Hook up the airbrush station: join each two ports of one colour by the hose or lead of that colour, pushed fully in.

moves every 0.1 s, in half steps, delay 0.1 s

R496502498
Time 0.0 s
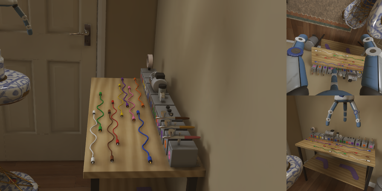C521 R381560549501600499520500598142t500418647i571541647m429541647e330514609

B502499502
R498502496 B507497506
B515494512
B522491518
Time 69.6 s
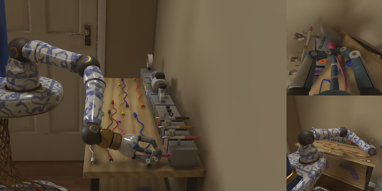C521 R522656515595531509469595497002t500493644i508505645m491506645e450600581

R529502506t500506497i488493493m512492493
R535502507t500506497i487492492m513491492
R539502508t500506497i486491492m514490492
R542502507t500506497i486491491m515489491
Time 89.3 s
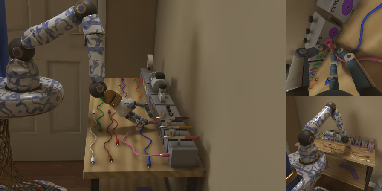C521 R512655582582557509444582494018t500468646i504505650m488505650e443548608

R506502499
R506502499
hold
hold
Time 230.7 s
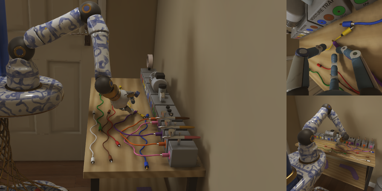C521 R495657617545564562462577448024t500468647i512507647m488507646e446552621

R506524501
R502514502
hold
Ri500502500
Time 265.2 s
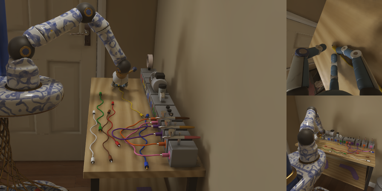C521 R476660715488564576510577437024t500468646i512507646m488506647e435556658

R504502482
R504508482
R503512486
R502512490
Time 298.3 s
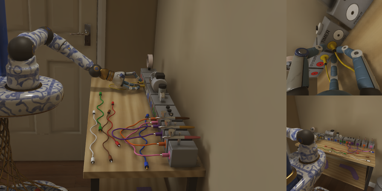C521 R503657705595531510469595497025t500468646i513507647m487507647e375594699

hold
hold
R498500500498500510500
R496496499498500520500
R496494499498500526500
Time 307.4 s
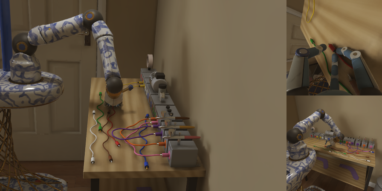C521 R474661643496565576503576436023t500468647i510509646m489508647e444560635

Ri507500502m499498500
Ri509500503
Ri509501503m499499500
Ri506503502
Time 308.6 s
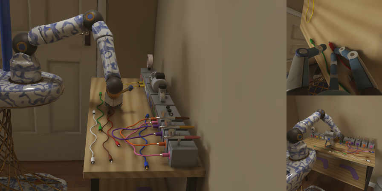C521 R474662643496564576503576436018t500468647i508504647m491503647e444561635

Rm516498492
Rm518498490
Rm519498489
hold
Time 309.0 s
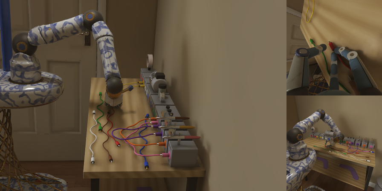C521 R474662643496564576503576436016t500468647i508504648m494503645e444561635

hold
R498484498m499500500
R498468498
R498464498
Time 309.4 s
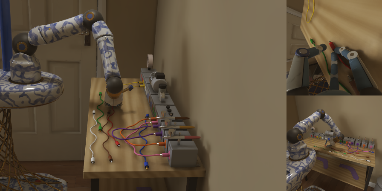C521 R474660643496564576503576436016t500468647i508505648m493503646e443558636

R498470498i491499496m504499499
R498484498i491499497m508499498
R498496498i490499496m511499496
hold
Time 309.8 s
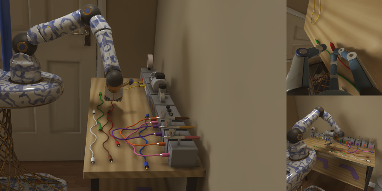C521 R474654643496565576503576435016t500468647i505505647m491503647e441555636

hold
R501484515506504499500
R503468535510510500500e484474537
R502468556512520501500e479466549
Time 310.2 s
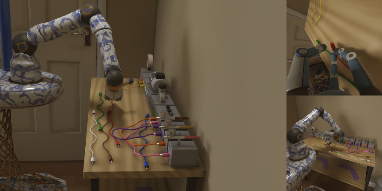C521 R474653645497563577502578437016t500468647i505505648m492504647e441554636

R505478571512530501500
R505490581510534500500
R504498585506536499500
R505502589504536499500
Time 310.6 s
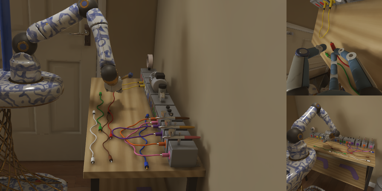C521 R476647660513557581490582444016t500468647i505505648m492504647e436546642

R505504589502536498500
R505504589503536497500e461480577
R503504589503536497500e460486579
R503506589502538498500
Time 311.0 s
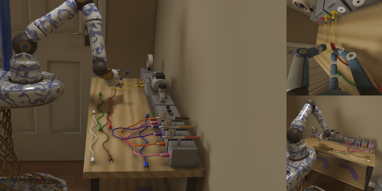C521 R479647682538554575476584452016t500468647i505505648m492504647e427539656

R505504591502538498500
R505506589500536498500e450504600
R505506589501536496500e432516625
R507506592501538496500e415528639
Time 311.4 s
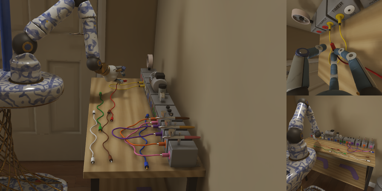C521 R481648700555552565465585461016t500468647i505505648m492504647e421538668

R507504590501538496500e399538636
R509502592501538494500e386550629
R510502594499540494500e373568622
R510504594499540494500e374582610
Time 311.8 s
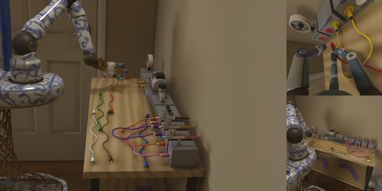C521 R483649719572551548457586473016t500468647i505505648m492504647e401543693

R511504592499538494500e376606600
R518512590499538496500e385636590
R521516584500534498500e398670576
R523518564502524498500e440658552
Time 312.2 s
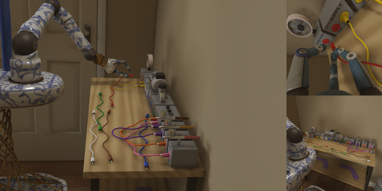C521 R487651738583549525453587485016t500468647i505505648m492504647e377559711

R527512538501512496500e481628531
R521508515e502588517
Re504556509
hold
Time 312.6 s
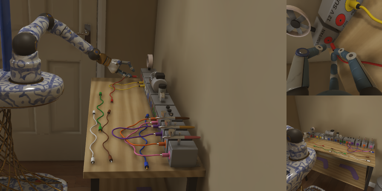C521 R492655749585550516451587491016t500468647i505505648m492504647e369578718

hold
hold
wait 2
R501494494
hold
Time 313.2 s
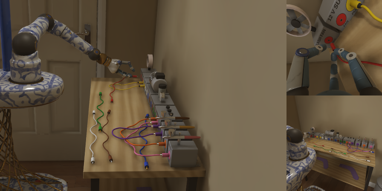C521 R492655749586549516452587491016t500468647i505505648m492504647e368579718

R499496494
R499498494
hold
R503496495
R511494496
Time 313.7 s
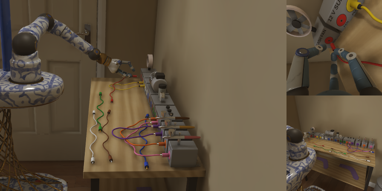C521 R492654749586549516452587491016t500468647i505505648m492504647e368578718

R518492500
R518494500
R510500500
R506502499
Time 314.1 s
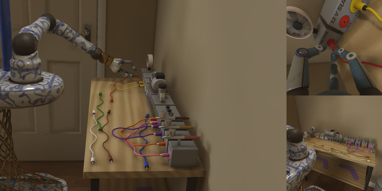C521 R495653749586549516452587491016t500468647i505505648m492504647e371578718

R506502499
R506502499
R504502499
R505500495
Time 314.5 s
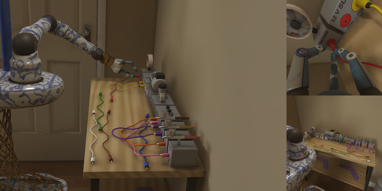C521 R496655750586549516452587491016t500468647i505505648m492504647e372580718

R508496493i490499495m505498496
R510494492500498498500m508497494
R510496492500496498500m511496492
R508496491502496498500i490498496m515495491
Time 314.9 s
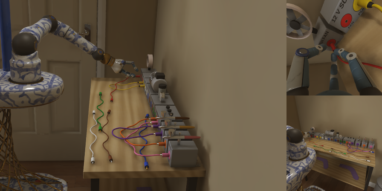C521 R497655750586549517452587490017t500468647i504506647m490505647e373580718

Rm518493489
R506498493500500498500m520494490
hold
hold
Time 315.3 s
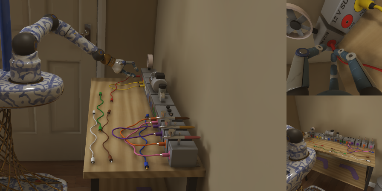C521 R497655750585548519453587489016t500468647i503505647m490504647e375579717

hold
hold
hold
hold
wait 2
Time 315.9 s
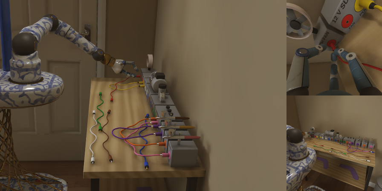C521 R498655750586548519453588489016t500468647i504505648m491504647e375579717

hold
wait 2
R508500491503502486500
R510500490505502475500e472618515
R511498494507500479500
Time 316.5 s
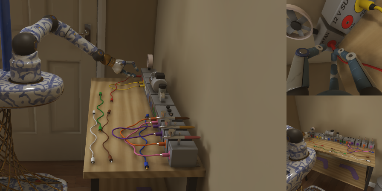C521 R498655750588543519458590490016t500468647i504505648m491504647e371586719

Rm506498496
R512494492m509497495
Rm512496493
Rm516494491
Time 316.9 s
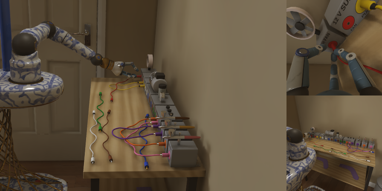C521 R498655750590538520463593492017t500468647i503506648m491505647e370589719

Rm519493488
Rm521492487
hold
R512494492
R516494493
R520494492
R524494493m505498498
R526494493m508496496
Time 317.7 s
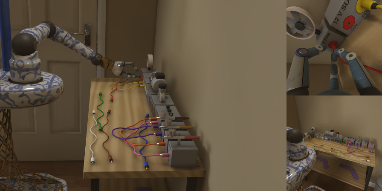C521 R498655750590538520463593492016t500468647i504506648m491505647e371588719

Rm511495495
R524494495m515493493
Rm520494491
Ri493497497m521496490
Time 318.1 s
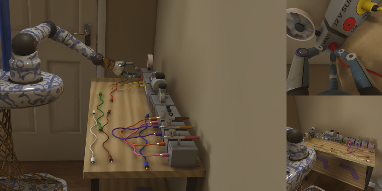C521 R499655750590538520463592492018t500468647i502507647m489503648e372588719

hold
hold
hold
R506498499
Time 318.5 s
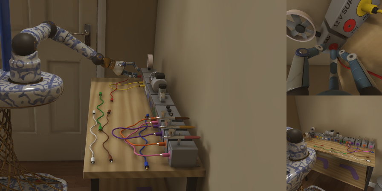C521 R500654749590538519463592492016t500468647i500509646m506496639e372588719

R500498498i497496499
R500498498
R501496496
hold
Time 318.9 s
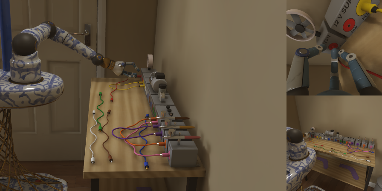C521 R500655750591538519463593492017t500468647i501508647m509496637e371589719

hold
Ri506503500m487506507
Ri510506500m484508508
Ri510504500m484508508
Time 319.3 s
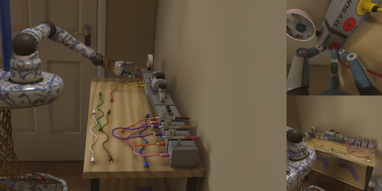C521 R500655750591537520464593492016t500468647i504509647m505497639e371589719

Ri506499500m487508506
Ri502496500m490507504
Ri499496500m486510505
Rm485513505
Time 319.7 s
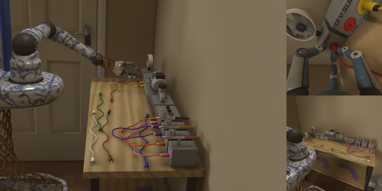C521 R499655750591537520464593492023t500468647i512509647m489505646e371589719

Rm494506502
Ri500499500m504498499
Ri501499499m508494497
hold
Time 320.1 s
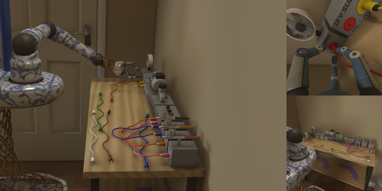C521 R500655750591537520464593492028t500468647i510507647m483511649e371589719

Rm504497499
R500492492i501500500
R491476486500502500500
R478458477500508502500
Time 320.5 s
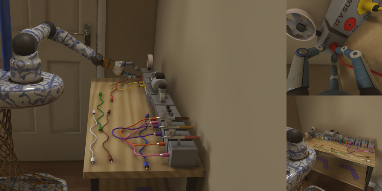C521 R499654750591537520464593492024t500468647i511507646m488508647e371589719

R475458462500520502500
R476470450499530504500
R476482448501536506500
R479490446501536506500
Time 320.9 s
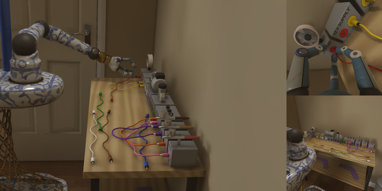C521 R494647742591540505460591497024t500468647i511507646m488507647e361589719

R479494446501536504500
R479496446501538504500
R479498446501538504500
R479498444501538506500e524556495
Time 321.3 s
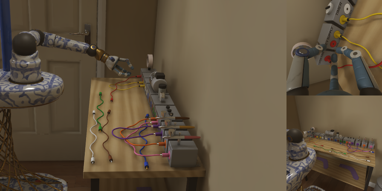C521 R489647731588545482456589509024t500468647i512507646m488507647e354600718

R479498446503538507500e535538499
R479498446503538505500e539526500
R481498445503538505500e545520501
R479498444503536507500e547516502
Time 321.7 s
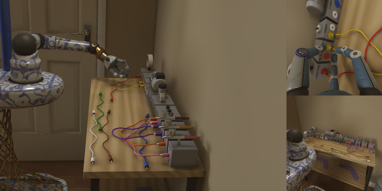C521 R485647720577549460457587523024t500468647i512507646m488507647e355605718

R479500446503536507500
R481500447505536505500
R481500445505538505500
R481500445505536505500
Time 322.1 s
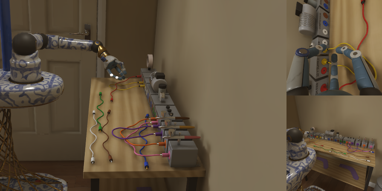C521 R480647708562553442461585537024t500468647i512507646m488507647e359605718

R481500447505536505500e555506500
R479500446505536505500
R481500445505536503500
R481502445505536503500
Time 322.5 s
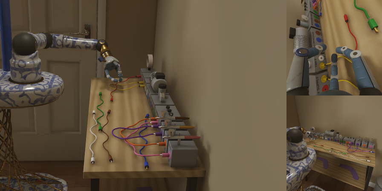C521 R476647696543558430470582549024t500468647i512507646m488507647e366604718

R479508444505536503500
R479512446505536503500e559508494
R480514449508534502500e555512493
R482516451506532501500
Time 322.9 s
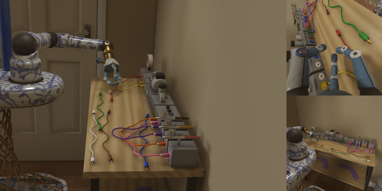C521 R471649685522561424483579559024t500468647i512507646m488507647e373602718

R483516457506526501500
R485516464504520501500
R488510479
hold
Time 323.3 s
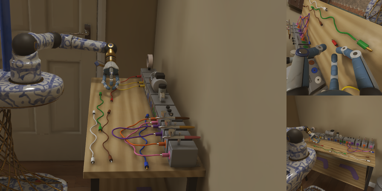C521 R468652677508564423494577564024t500468647i512507646m488507647e379602718

R499500496
hold
hold
hold
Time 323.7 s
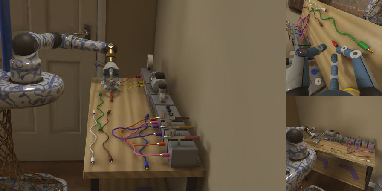C521 R468652676508564423494577563024t500468647i512507646m488507647e379602718

R497502497
hold
R496502499
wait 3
R503514478502502500500
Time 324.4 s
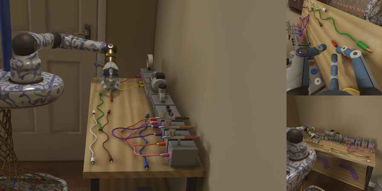C521 R467652677508564423494577563024t500468647i512507646m488507647e379602718

R506530462502504500500e533526491
R506538462500506500500e533532489
R504540470500506500500e531530488
R502534480e529526490
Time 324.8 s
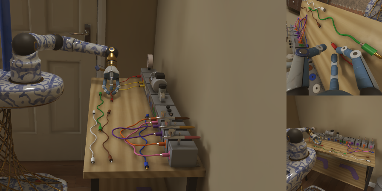C521 R469657671506564423495577564024t500468647i512507646m488507647e382605717

R500524490e518522492
R497512495
hold
R497504495m500501500
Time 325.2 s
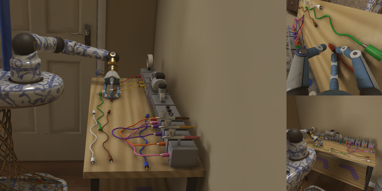C521 R469662669505564423496577564023t500468647i511506646m488506647e383608716

Ri501502502m500503500
Ri502504502m500504500
Ri502505503m500506500
Ri503507503m500507501
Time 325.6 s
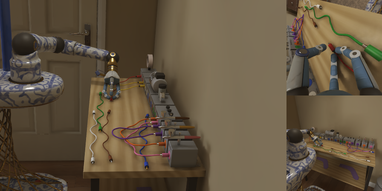C521 R469662669505564423496577564022t500468647i511505646m488505646e383608716

Ri504508503m499507501
R497500493
R498500491
hold
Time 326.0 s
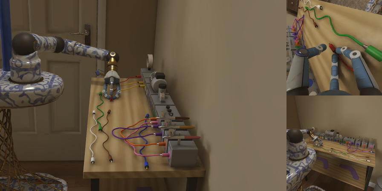C521 R469662668504564423496577564024t500468647i511508647m489509646e383608716

R497508493
hold
Ri501499499m499497501
Ri502498499m499496502
Rm498495503
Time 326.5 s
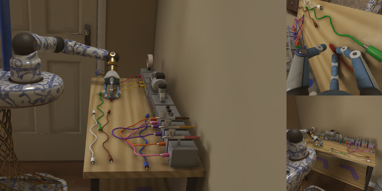C521 R469662668505564423496577564023t500468647i511507647m489508646e383608716

Ri503501501
Ri503503502m499502502
Ri493499500m510500498
Ri488498500m516500495
